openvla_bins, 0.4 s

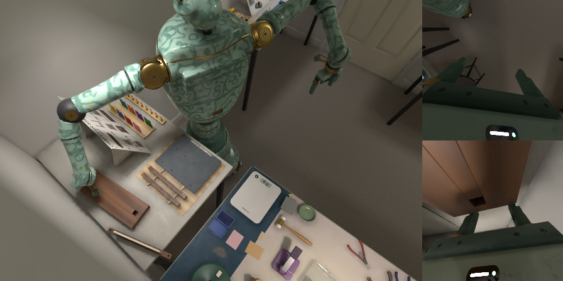R -624 192 1195, -48 21 85, -51 73 -46, 66. L 553 -266 1238, 0 50 87, 89 -40 23, 110. Base. Camera 1156, 0 -50 -87

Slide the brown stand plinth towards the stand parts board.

174 148 116 129 126 126 152 128 128 128 128 128 128 255 128 128 128
